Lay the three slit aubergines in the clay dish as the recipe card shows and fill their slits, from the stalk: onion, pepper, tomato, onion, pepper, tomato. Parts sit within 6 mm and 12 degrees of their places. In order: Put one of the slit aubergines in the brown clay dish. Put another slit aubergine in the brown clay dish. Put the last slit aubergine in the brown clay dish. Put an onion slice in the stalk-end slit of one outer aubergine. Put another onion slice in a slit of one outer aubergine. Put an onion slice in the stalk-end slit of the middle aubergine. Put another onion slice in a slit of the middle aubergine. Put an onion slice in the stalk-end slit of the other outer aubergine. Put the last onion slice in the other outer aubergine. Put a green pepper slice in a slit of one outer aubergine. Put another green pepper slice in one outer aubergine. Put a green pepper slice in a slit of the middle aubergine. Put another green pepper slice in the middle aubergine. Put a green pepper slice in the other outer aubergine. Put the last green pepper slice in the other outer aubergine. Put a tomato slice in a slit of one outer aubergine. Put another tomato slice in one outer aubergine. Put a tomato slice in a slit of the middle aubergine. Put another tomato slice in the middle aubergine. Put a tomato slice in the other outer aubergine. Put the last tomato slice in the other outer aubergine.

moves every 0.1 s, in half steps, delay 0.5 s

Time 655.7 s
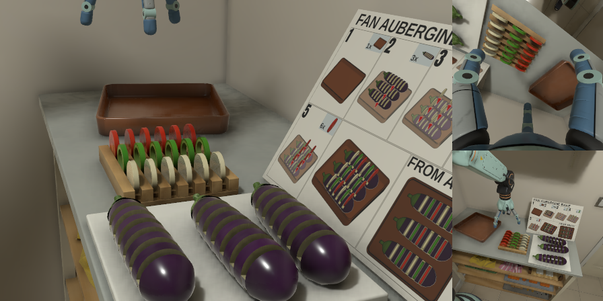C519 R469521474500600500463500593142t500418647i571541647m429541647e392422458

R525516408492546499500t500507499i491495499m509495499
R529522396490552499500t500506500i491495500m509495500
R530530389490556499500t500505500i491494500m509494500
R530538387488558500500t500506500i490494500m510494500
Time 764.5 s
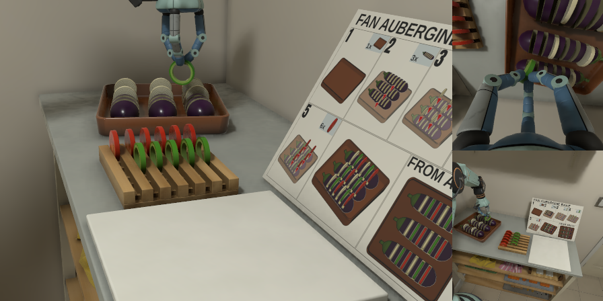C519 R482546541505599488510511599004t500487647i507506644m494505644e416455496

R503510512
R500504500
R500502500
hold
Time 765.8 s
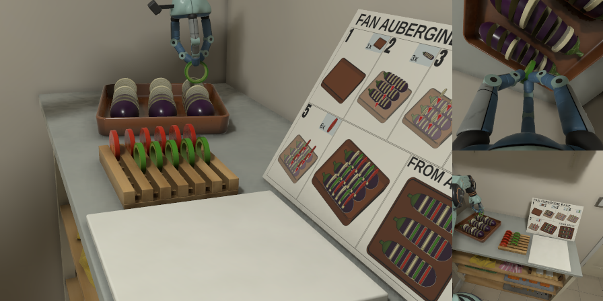C519 R485552562511599488483514598004t500487647i507506644m494506644e419475509

R500522500t500507497i496496497m505496497
R500514500t500502499i499499499m502498499
R500508500t500499500i501501500m499500500
Rt500497500i503501500m497501500
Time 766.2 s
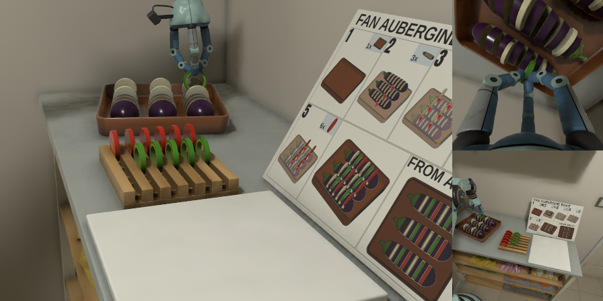C519 R485558562511599488483514598004t500487647i507506644m494506644e419477509

Rt500495500i504502500m495502500
Rt500493499i509504501m490504501
hold
Rt500497500i507502502m493503502
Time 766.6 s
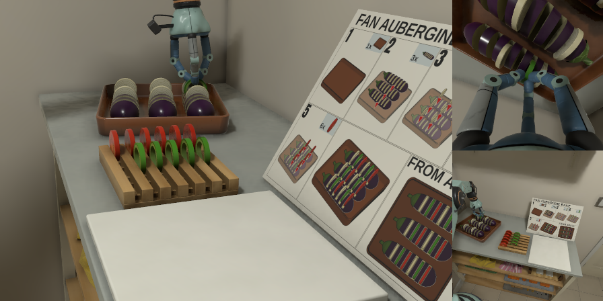C519 R485561562511599488483513598006t500486647i508506645m493506645e420478509

hold
R500498500
R500482500
R500466496500502500500t500501500
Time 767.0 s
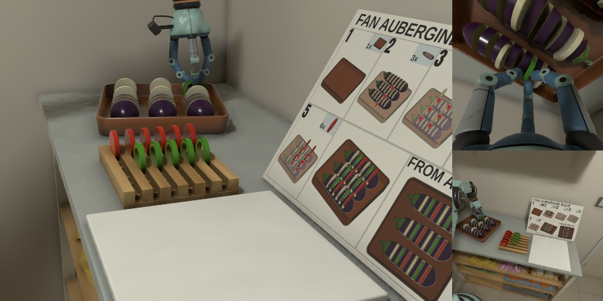C519 R485561562511599488483513598021t500479646i515510645m485509645e420478509

R496466470500512502500
R492480436500522502500
R489488409502532502500
R485496395504540503500
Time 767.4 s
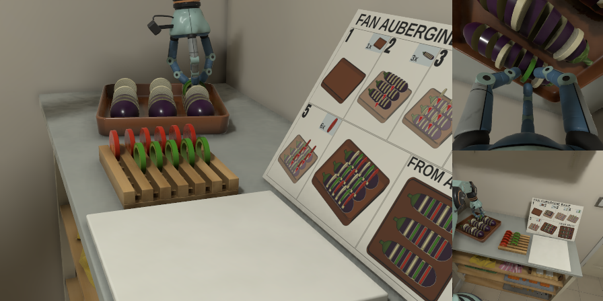C519 R485560562511599488483513598026t500478647i518510646m482511647e420477509

R486498389504544503500
R486498391504542503500
R486498389504542503500
R486500389504544501500
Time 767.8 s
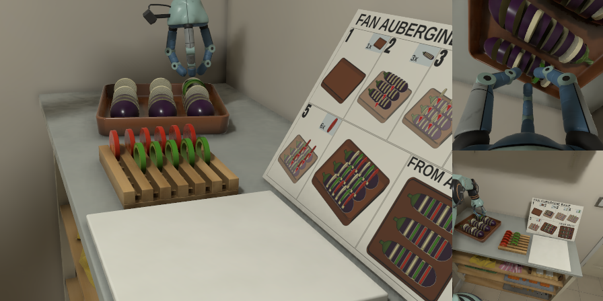C519 R484555550508599488498512599026t500479647i518510646m482511647e419464502

R486500389504544501500
R484498391504542501500
R484498391504542501500
R484500389504542500500
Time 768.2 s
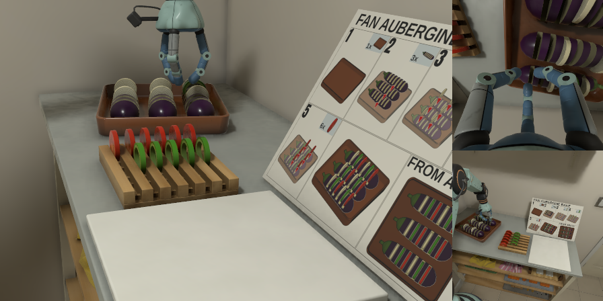C519 R480555526503599490530508595026t500479647i518510646m482511647e417450488

R486500389504542500500
R486498389504542500500
R484498389504542500500
R485500393504542500500
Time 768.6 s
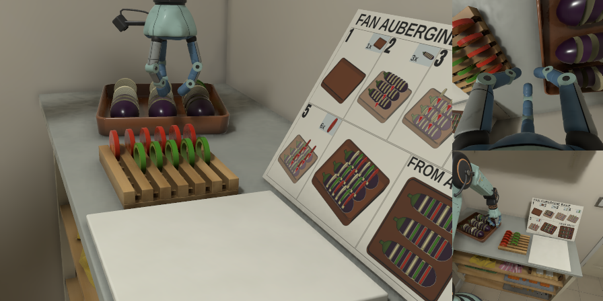C519 R477555502500600494559505581026t500479647i518510646m482511647e415441475

R486506403502538500500
R488512419502532498500
R494510452500518498500
R498506482
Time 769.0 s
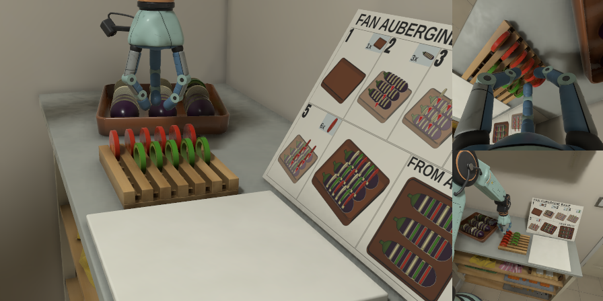C519 R474555477499600498581502558026t500479647i518510646m482511647e412434463

R500506496
hold
hold
hold
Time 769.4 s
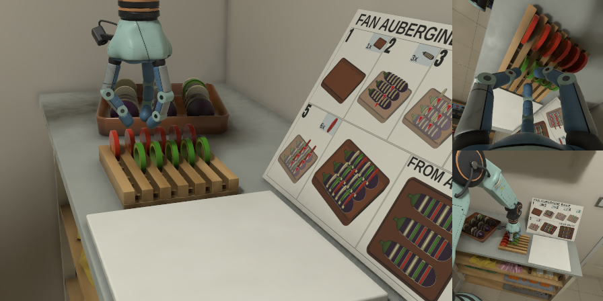C519 R471556461500600501593499538026t500479647i518510646m482511647e411433456

R500512500
R500526500
R500532500
R500530500t500505500i496498500m504497500
R500522500
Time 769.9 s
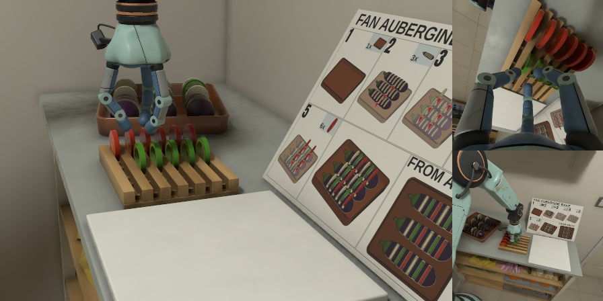C519 R471557460500600500593500538026t500479647i518510646m482511647e411433456

R500516500t500505500i496498500m504497500
R500510500t500505500i496498500m504497500
Rt500505500i496498500m504497500
Rt500505500i496498500m505497500
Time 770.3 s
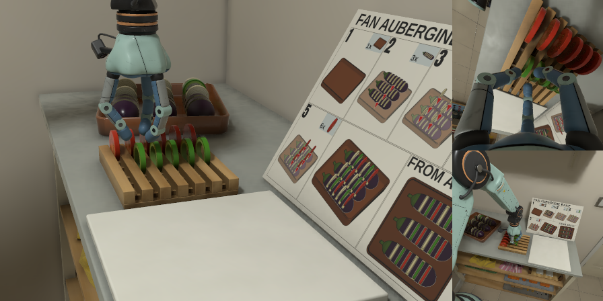C519 R471563460500600500593500538026t500479647i518510646m482511647e415436456

Rt500500499i495497500m500500499
Rt500499499i495496499
Rt500504498i498498498m504497498
Rt500509497i496497497m508495497
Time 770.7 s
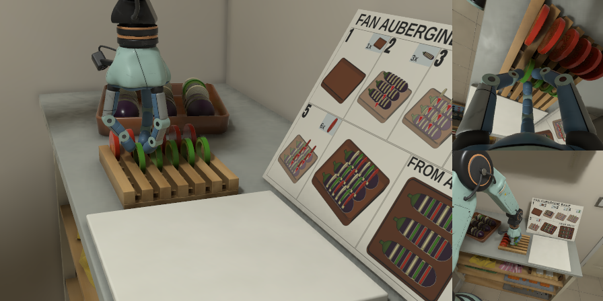C519 R471566460500600500593500538014t500485647i514508647m487508647e416437456

Rt500512496i493495495m512493495
Rt500512495i491493494m511492494
Rt500510495i491493494
hold
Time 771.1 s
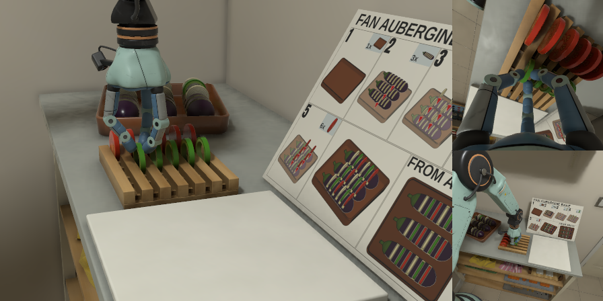C519 R471566460500600500593500538011t500485647i510506647m488508646e416437456

R500490500
R500478500
R500454500
R502434504t500510495i494493496m506492495
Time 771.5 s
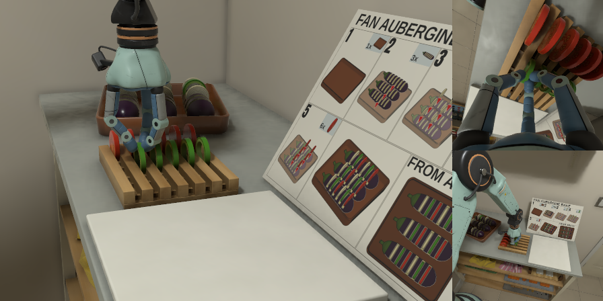C519 R471566460500600500593500538005t500488647i508507645m494507645e416437456

R504426518500492502500
R509434539500482502500
R517458570498468502500
R522482596497456504500
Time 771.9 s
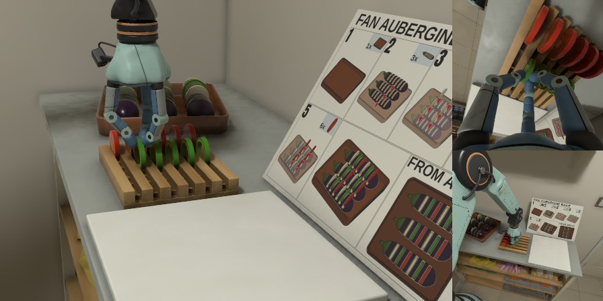C519 R471562460500600500593500538005t500488647i507507645m494507645e413434456

R525496606497450506500
R526500608497450504500
R524502610498450502500
R524502610498448502500
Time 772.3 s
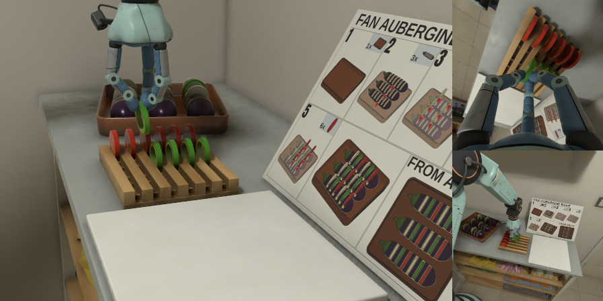C519 R473547466500600500588500547004t500488647i507506645m494506645e407430459

R524502608496448502500
R524502608496450502500t500511495m505491496
R524502610496450502500
R524500610496448500500
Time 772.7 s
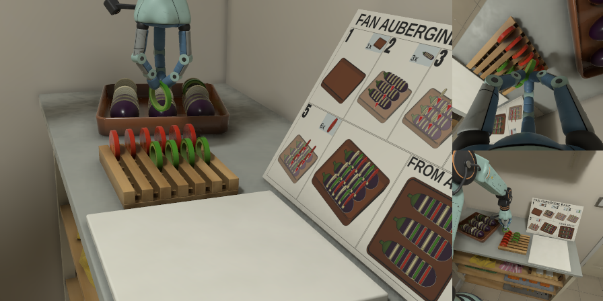C519 R478546489497600496565505576004t500488647i507506645m494506645e413437470

R524502608496450500500t500510495i493494495m508493495
R523504604496450499500
R519516590498456498500
R515524571498464498500
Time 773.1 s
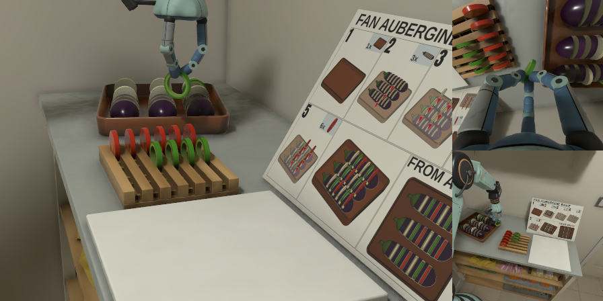C519 R483546513497600492531509595004t500488647i507506645m494506645e418447482

R509522539500480500500
R504512514
R500504500
hold
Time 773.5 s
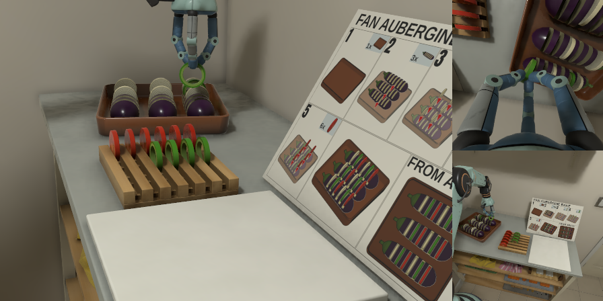C519 R488546536501599487494513599004t500487647i507506645m494506645e422462496

R500500500500500498500
hold
hold
hold
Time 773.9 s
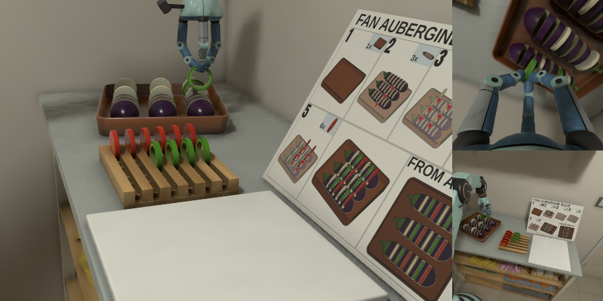C519 R490550543502599487481513597004t500487647i507506645m494506645e423468499

R502506498
R502514498500500502500
R500520498
R500522500
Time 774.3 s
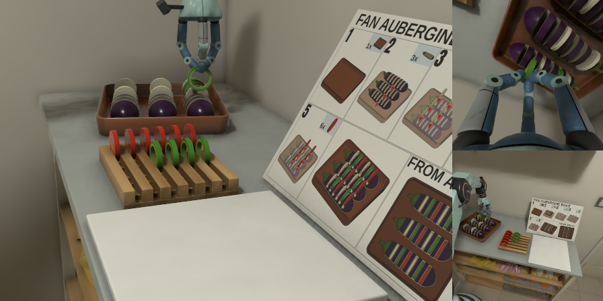C519 R490550543503599487481514597004t500487647i507506645m494506645e423467499

R500528500
R500532500
R500528500
R500522500m507493495
R500514500t500506496i498496497m502496497
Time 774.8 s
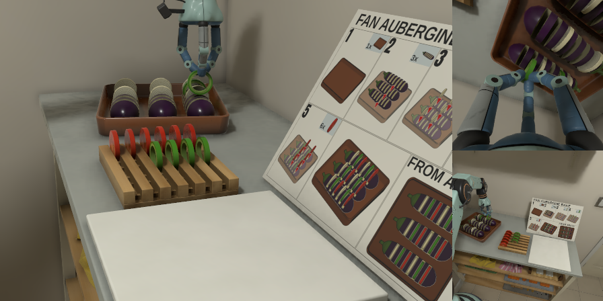C519 R490554543502599487481513597004t500487647i507506645m494506645e424469499

R500508500t500498498i506501500m494501500
Rt500492500i511504502m488504502
Rt500492500i511505502m487505502
Rt500493500i510504502
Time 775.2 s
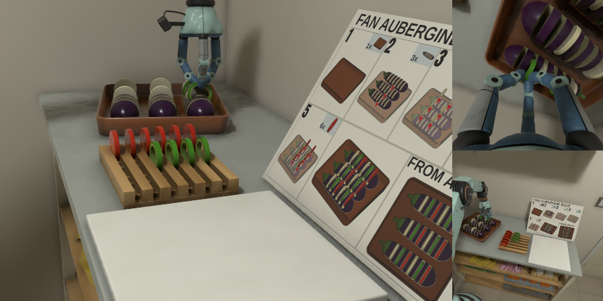C519 R490560543502599487481513597004t500487647i507506645m494506645e424471500

Rt500497500i504502501m496502500
hold
Ri499500500
R500494500t500501500
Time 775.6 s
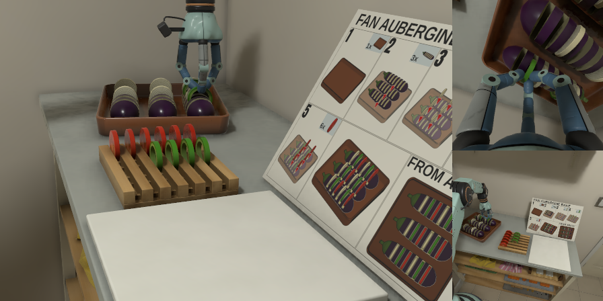C519 R490561543502599487481513597016t500483646i513508645m487508646e425472500

R500478500
R499464492500504500500i498499499m501499499
R494470465502516500500i499500500m501500500
R490482435504528500500
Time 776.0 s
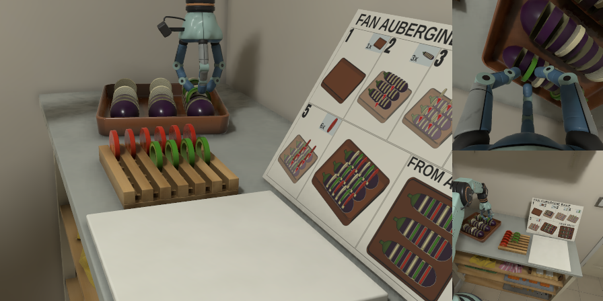C519 R490561543502599487481513597028t500478647i519511647m481511646e425472500

R487492413504540501500m500500501
R486496405504548501500
R486498401504550500500
R483498399504550500500
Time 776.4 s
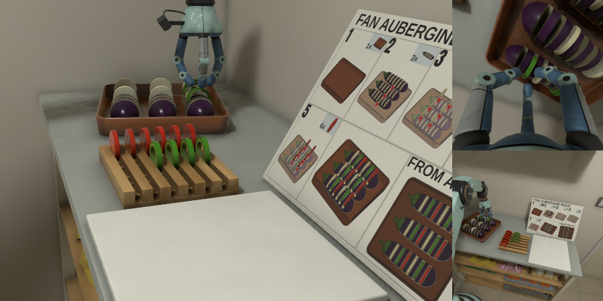C519 R490556541502599487484513598026t500479646i518511646m482511646e423466497

R483500399504550500500
R485500399504548500500
R486498401504548498500
R483498399502550498500
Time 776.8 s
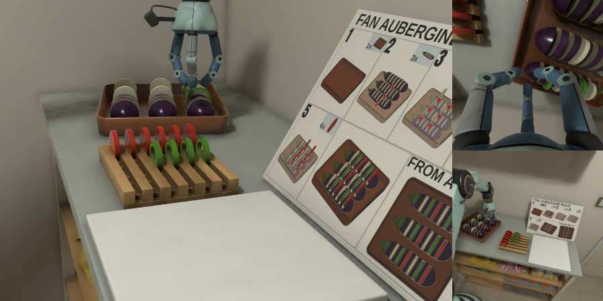C519 R487555523498600491515509598026t500479646i518511647m482511647e422453485

R484500401502548498500
R484500401502548498500
R483500399502550498500
R484502405502548498500
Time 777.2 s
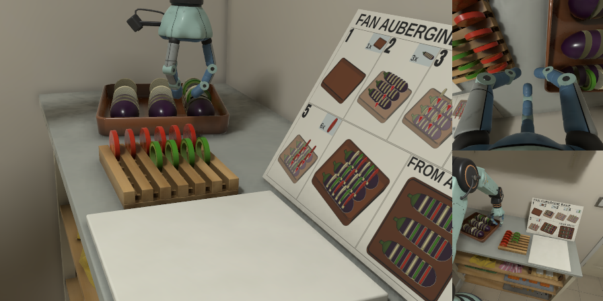C519 R483555500497600495550506586026t500479646i518511647m482511647e419444473

R488508417502540498500
R490510437502530498500
R494510467500516498500
R499506490
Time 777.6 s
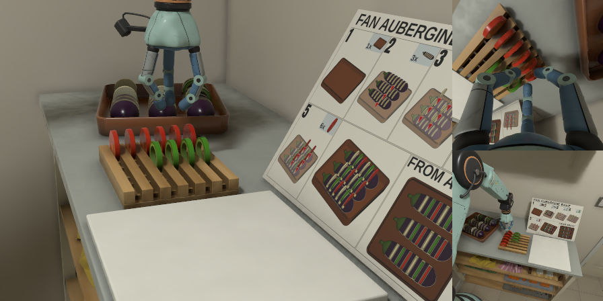C519 R480555479498600499579502562026t500479646i518511647m482511647e415437463

R500504498
hold
hold
hold
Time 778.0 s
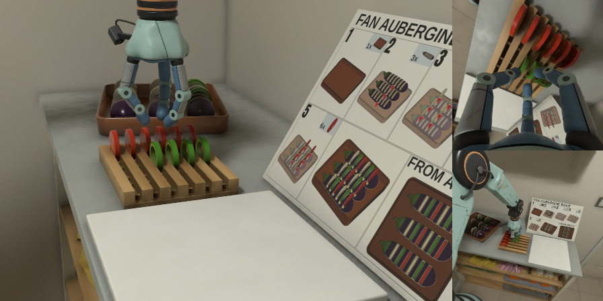C519 R477556463500600501592500538026t500479646i518511647m482511647e414435457

R502514502
R502526502
R502532500
R500530500t500505500i496497500m505497500
R500524500
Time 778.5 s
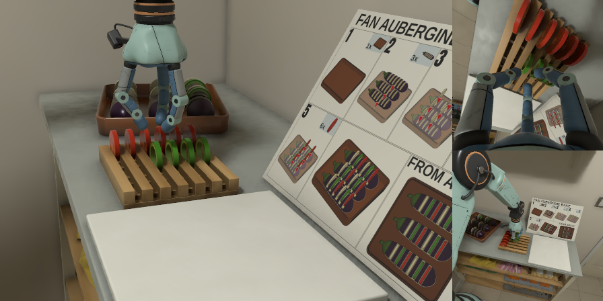C519 R477557462500600500593500538026t500479646i518511647m482511647e414436457

R500516500t500505500i496497500m505497500
R500508500t500505500i495497500m505497500
R500504500t500505500i495497500m505497500
Rt500505500i495497500m505497500
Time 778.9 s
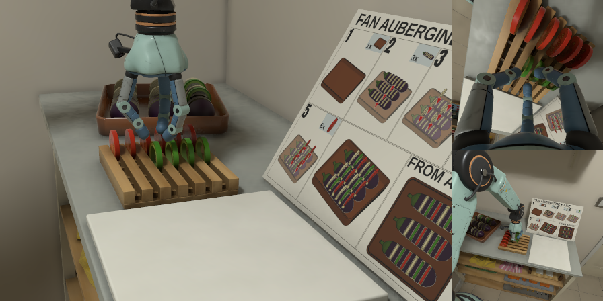C519 R478563462500600500593500538026t500479646i518511647m482511647e418439457

Rt500499499i495497499m501499499
Rt500499499i494496499
Ri494496499
Rt500503499i498498499m503498499
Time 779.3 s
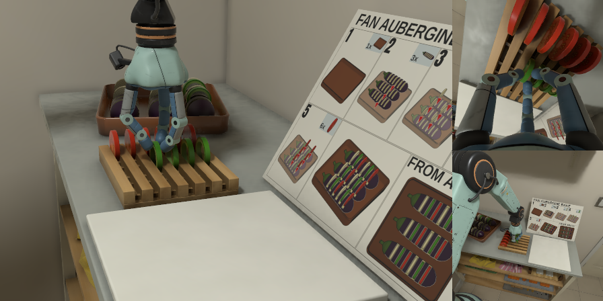C519 R478566462500600500593500538014t500485647i513508647m487507647e419440457

Rt500507497i496496496m507495496
Rt500511496i493494494m511493494
Ri491493493
Ri491493494m509494495
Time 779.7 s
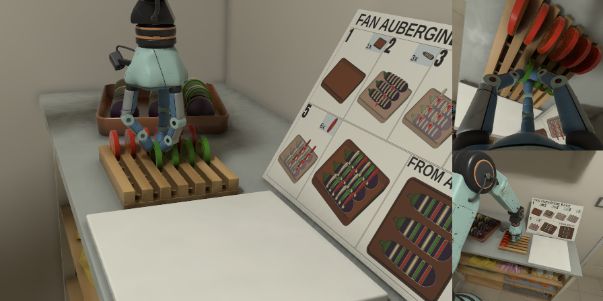C519 R478566462500600500593500538010t500484647i508506647m489507647e419440457

R500490500
R500476500
R500454500
R498434502
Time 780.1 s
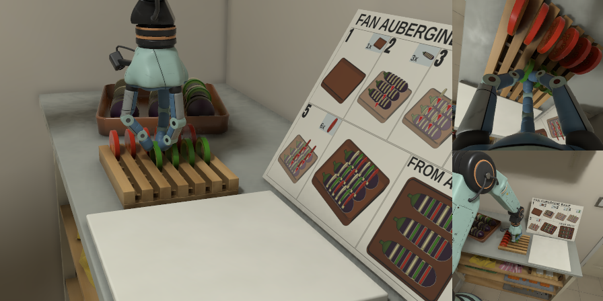C519 R478566462500600500593500538005t500486646i506505646m493505645e419440457

R498428518500494502500
R497434539498486502500
R493458569498472502500
R492478598499462504500
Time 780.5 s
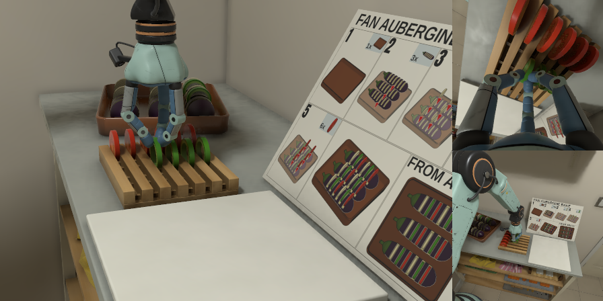C519 R478562462500600500593500538004t500486647i506505646m494505645e416437457

R490494612497458504500
R490500612497456504500
R490500612499456504500
R490500610499456504500
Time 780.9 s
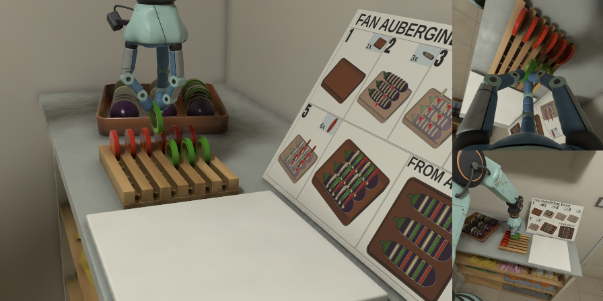C519 R477548468500600500589500545004t500486647i506505646m494505645e409432460

R488502610498456502500
R488502610498458502500
R490500610498458502500
R490500610496456502500
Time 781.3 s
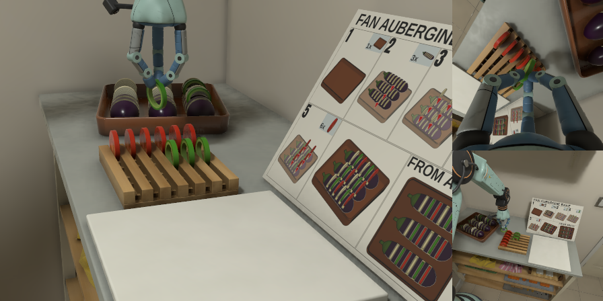C519 R475546492497600496571505571004t500486647i506505646m494505645e410435470

R488502610496456500500
R488502612498458500500
R488502610498458500500
R489504606496458500500
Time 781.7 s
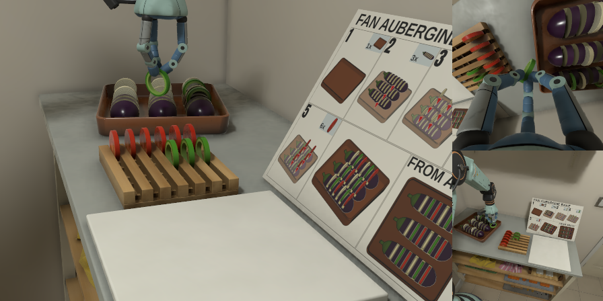C519 R472546516497600493544508590004t500486647i506505646m494505645e411441482

R490516594496462500500
R493526571498470500500
R495522539500482500500
R500510512
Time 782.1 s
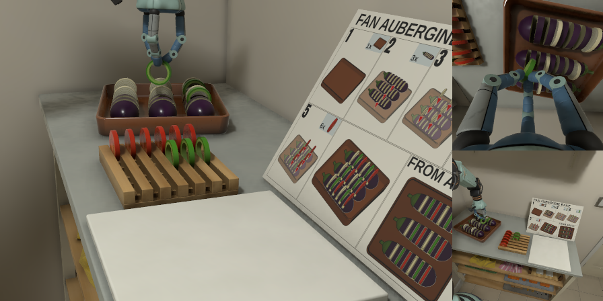C519 R470546540499599489512511599004t500486647i506505646m494505645e412450496

R500504500
hold
hold
R500500500
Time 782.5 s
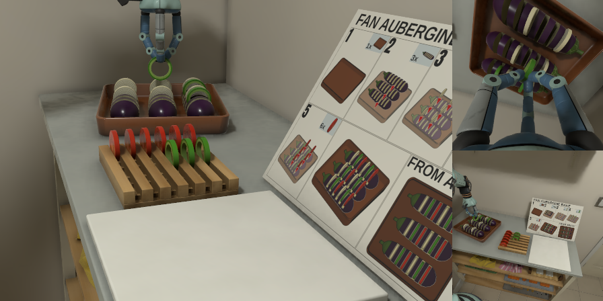C519 R468550558501599486486514598004t500486647i506505646m494505645e412461506

hold
hold
R500504502504500500500
R500506502506500499500
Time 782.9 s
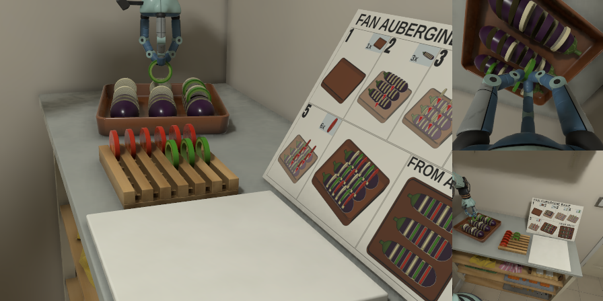C519 R468550559502599487485513598004t500486647i506505646m494505645e412461506

R500508500
R500510500
R500516502
R500522500
R500528500
R500530500
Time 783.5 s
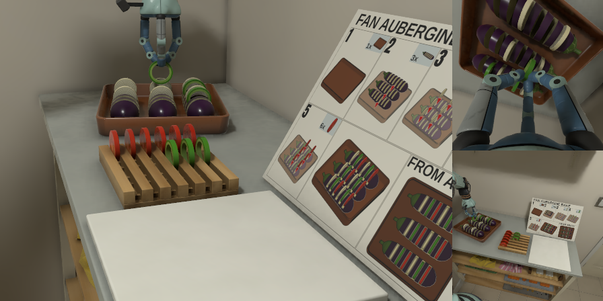C519 R468551559502599489486511598004t500486647i506505646m494505645e412460505

R500526500
R500522500t500507497i494495496m506495497
R500514500t500502499i498498499m502498499
R500508500t500499500i501501500m499501500
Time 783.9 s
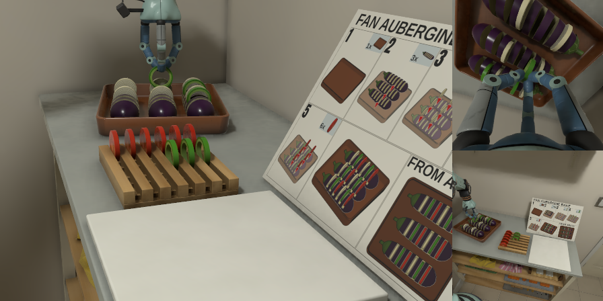C519 R468555559502599489486511598004t500486647i506505646m494505645e413462506

Rt500497500i503502500m497502500
Rt500495500i504502500m496502500
Rt500491499i512505500m489505500
Rt500494500i510504501m490504501
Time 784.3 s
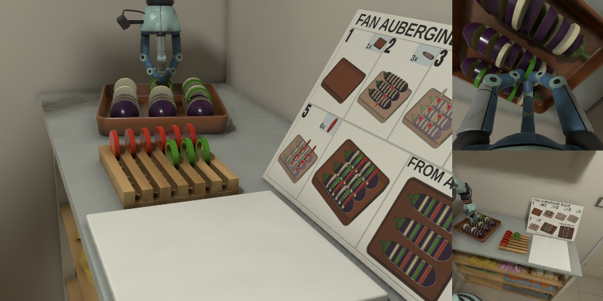C519 R468561559502599489486511598004t500486647i506505646m493505645e414464507

Rt500498500m493503501
hold
Rt500502500
R500484500m499500500
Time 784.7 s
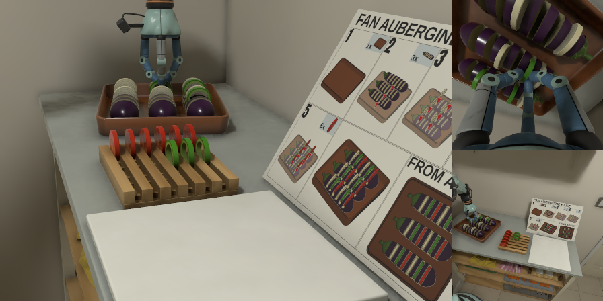C519 R468562559502599489486511598012t500482647i509507646m490507646e414464507

R500466500
R505464475502508500500
R509476444502520502500
R514488418502530502500
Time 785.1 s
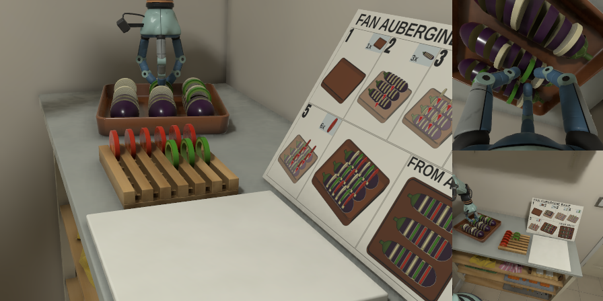C519 R468561559502599489486511598027t500478647i518511647m482511646e414464507

R518496403502538500500
R517498397502542500500
R517500397502542500500
R517500395504542500500
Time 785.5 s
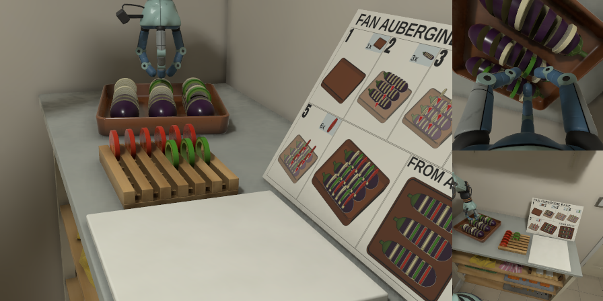C519 R468556556502600490490510599026t500479647i518511647m482511646e413458502

R517500395504544500500
R517498397502542500500
R518498399502542500500
R517500397502542498500
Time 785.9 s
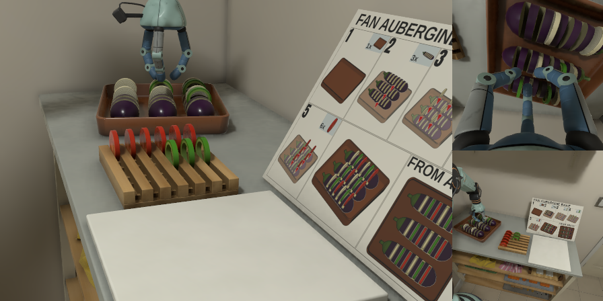C519 R472555535499600492518508598026t500479647i518511647m482511646e415449490

R517500397502542498500
R515500397502542498500
R515500397500542498500
R517500397500542498500
